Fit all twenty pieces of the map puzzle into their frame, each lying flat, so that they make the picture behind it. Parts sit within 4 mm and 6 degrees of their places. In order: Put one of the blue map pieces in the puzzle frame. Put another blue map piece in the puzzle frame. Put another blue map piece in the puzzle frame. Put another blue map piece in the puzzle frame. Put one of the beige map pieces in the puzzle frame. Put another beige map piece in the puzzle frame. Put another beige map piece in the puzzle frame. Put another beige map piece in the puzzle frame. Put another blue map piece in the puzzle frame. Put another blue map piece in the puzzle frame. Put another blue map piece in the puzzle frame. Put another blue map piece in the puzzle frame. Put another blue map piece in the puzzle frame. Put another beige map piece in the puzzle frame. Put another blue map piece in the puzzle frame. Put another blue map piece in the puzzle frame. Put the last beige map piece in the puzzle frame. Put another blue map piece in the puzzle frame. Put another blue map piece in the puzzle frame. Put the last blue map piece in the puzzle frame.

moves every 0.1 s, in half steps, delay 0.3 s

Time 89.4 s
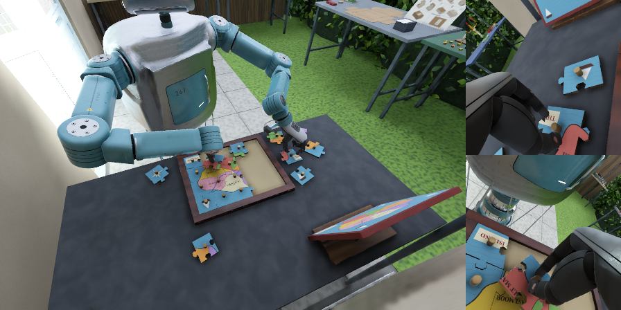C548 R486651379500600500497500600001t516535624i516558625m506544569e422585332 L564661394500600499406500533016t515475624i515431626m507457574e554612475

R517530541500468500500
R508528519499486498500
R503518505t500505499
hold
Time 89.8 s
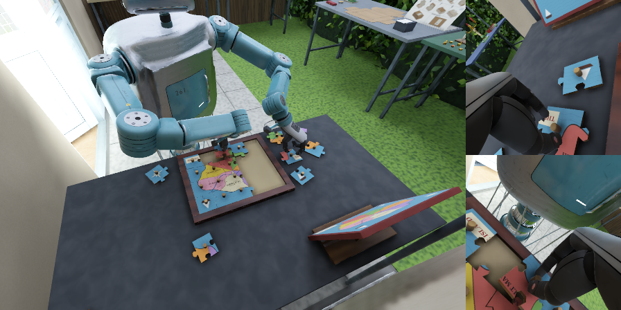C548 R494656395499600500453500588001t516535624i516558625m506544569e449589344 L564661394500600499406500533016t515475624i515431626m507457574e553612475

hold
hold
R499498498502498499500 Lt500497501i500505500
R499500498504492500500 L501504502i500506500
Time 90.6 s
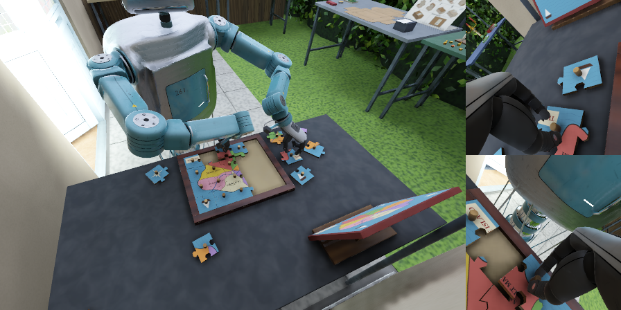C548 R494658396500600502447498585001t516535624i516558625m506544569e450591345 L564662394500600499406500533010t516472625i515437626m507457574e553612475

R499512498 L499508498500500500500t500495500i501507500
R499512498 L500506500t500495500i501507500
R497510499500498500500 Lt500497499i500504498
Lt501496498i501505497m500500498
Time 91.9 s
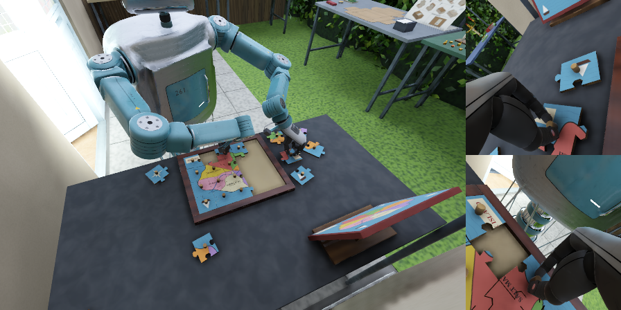C548 R494661396500600502446498584001t516534624i516558626m506544569e451594345 L564663394500600500406500533001t515467624i516444625m507457570e553613475

R500498500t500494500i499506500m500500501 L433480493500572500500e514480531
R497480495500504500500t500493500i499509500m500500502 L431498494501574502500
R491460484500510500500m500500502e482470483 L430500497501576502500
R476454452500526500500m500500502e443464458 L429500495500576500500
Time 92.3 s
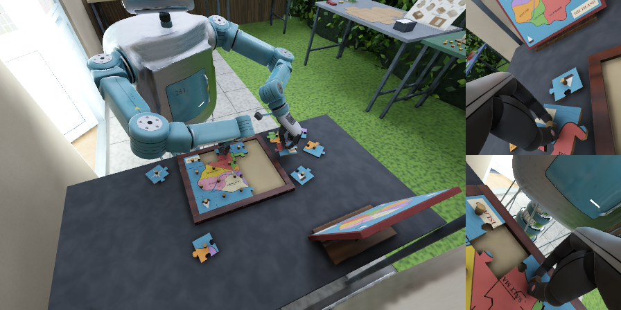C548 R494661396500600502446498584004t516532625i516560626m506544569e451594345 L555652393500600500421500561002t515467624i516443626m507456568e556607479

R458462418500544500500m500500502e401470440 L429500495500574500500
R443478395500560500500m500500502e367482436 L428502494501574502500
R437492384500566500500m500500502e356488449 L429500495501574502500
R436500382499566503500m500500502e358492465 L432498496498574501500
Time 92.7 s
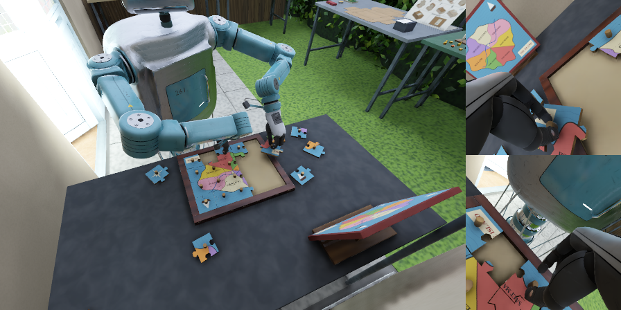C548 R491655391500600502453498588015t515525625i515568626m506544571e445589341 L541651393501600500464500593002t515467624i516443626m507456568e558605484

R437500380499566503500e362494481 L432500496500576500500
R437500380500568500500e367494495 L431500494500576500500
R435502381500568500500e376496506 L429500495500574500500
R435502381498568501500e390496515 L429500495501574502500
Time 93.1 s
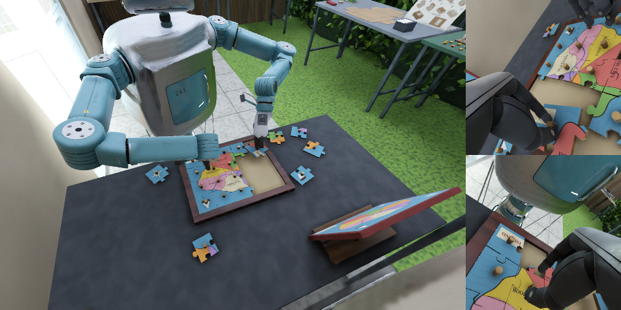C548 R478652369501600502497498600016t515525625i515569626m506543573e416586331 L526651392501600500516500599002t515467624i516443626m507456568e558603482

R438500381498566501500 L429500495501576502500
R438500381498566501500 L429500495500576500500
R436500382501568502500 L429500495500576500500
R437500380500568500500 L429500495500574500500
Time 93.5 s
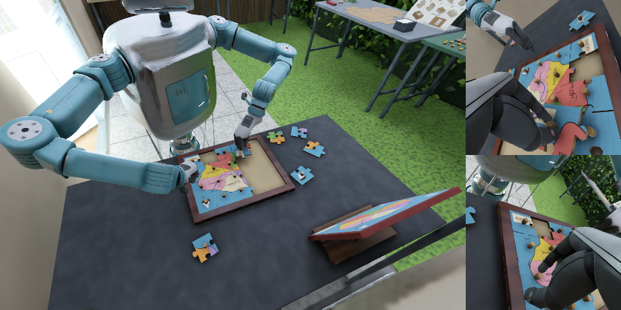C548 R463652341501600501550498586016t515525625i515569626m506543574e385585333 L509651391501600500570500572002t515467624i516443626m507456568e555603470

R437500380498566501500 L429500495500574500500
R438500381499566503500 L432500496500574500500
R438500381498568501500 L432502496500574500500
R438500381498568501500 L441514496500564500500
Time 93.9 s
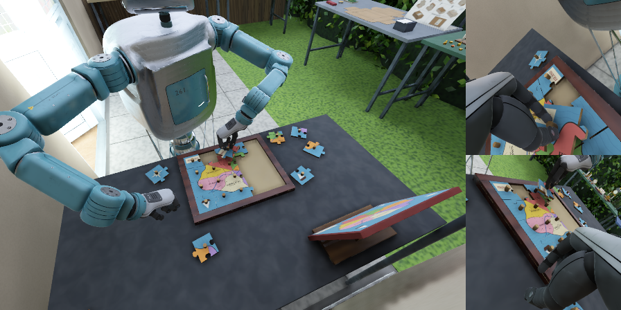C548 R451652319502600501582498558016t515525625i515569626m506543574e375585337 L496651391500600500595500531002t515467624i516443626m507456568e550604459

R437500380498568501500 L451524497500552500500
R438500381498566501500 L468530499500534500500e463504465
R438502381498566501500e516496491 L484528500500520500500
R440500382498568501500 L495518498
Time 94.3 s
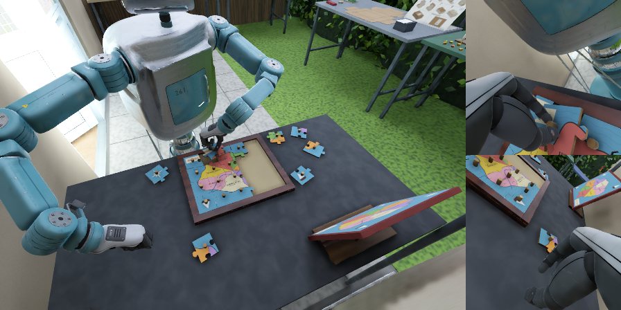C548 R437652294501600500599499512016t515525625i515569626m506543574e369585340 L482652390500600500598500481002t515467624i516443626m507456568e538605444

R441502384498566501500
R451522406501554502500
R465540428501540502500
R482546458498522501500
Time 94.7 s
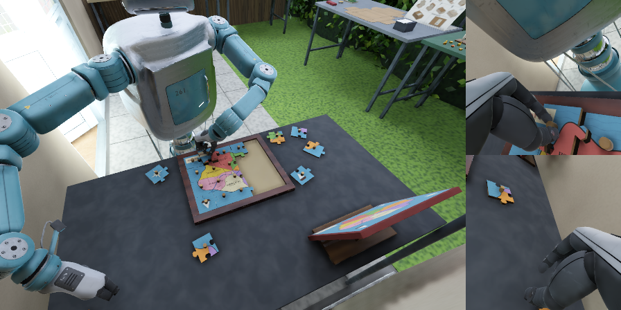C548 R423652269501600500593499464016t515525625i515569626m506543574e372585338 L477658390500600500593500464002t515467624i516443626m507456568e532607439

R495538482498510501500
R500522496
R504508498498500501500
hold
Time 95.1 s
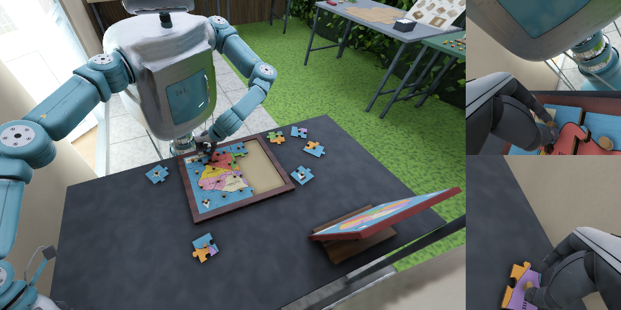C548 R415658254501600501578500438016t515525625i515569626m506543574e383591334 L477658390500600500593500464002t515467624i516443626m507456568e532607439

hold
hold
R501502502t500506500i501494500
R501508502 L500502500499502498500
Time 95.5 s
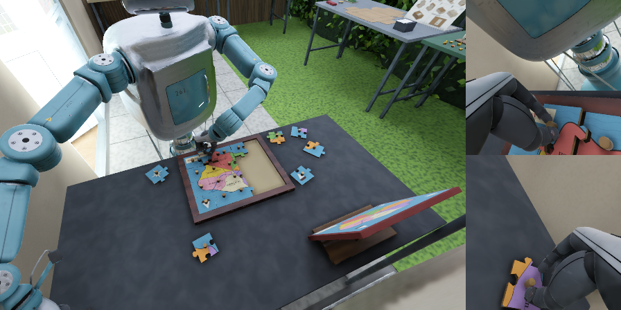C548 R414661253500600500577500437016t515525625i515569626m506543574e385592334 L477658390500600500593500464002t515467624i516443626m507456568e532607439

R501512502i500494500
R503512501t499505500i500494500 L500506500
R502510499t499505500i500494500 L502510499
R500510500t500505500i501493500 L500512500
R500508500t500505500i501493500 L500510500
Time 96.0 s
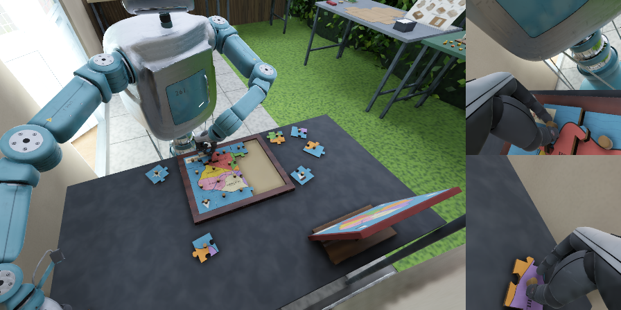C548 R415662254500600500577500437008t516530625i516563626m506544574e385593334 L477658390501600499593499463002t515467624i516443626m507456568e532607439

R500506500t500502499i500497499 L497510499
Rt501505498i501495497m500500498 L499510498
Ri501496498m500500497
Rm500500497
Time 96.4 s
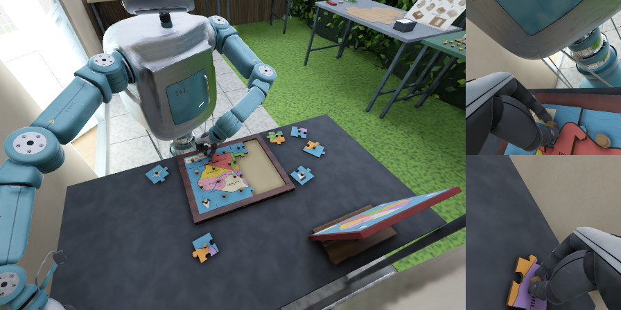C548 R415664254500600500577500437001t515534625i516557627m506544574e386594334 L478660390501600499593499463002t515467624i516443626m507456568e531608439

Rt500504499m500500497
hold
L500500500
hold
R501488502m500500498 Lt500498500i500502500
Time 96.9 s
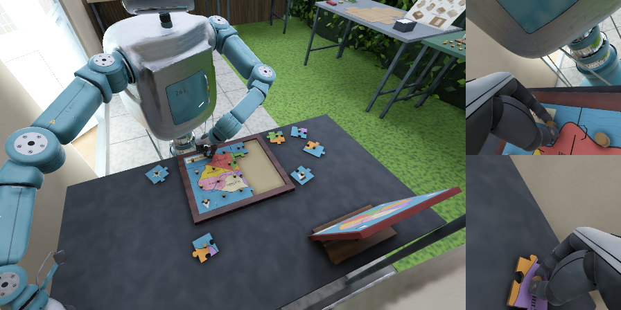C548 R415665254500600500577500437001t515535624i516558626m506544570e386594334 L477661390501600499593499463002t515467624i516443626m507456568e531608439

R502470504 Lt500501500i500499500
R517446518500496500500
R536430542500492500500 Lt500502500i500498500
R559442566500488500500 Lt500502500i500498500
R575472587500486500500 Lt500503500i499496500
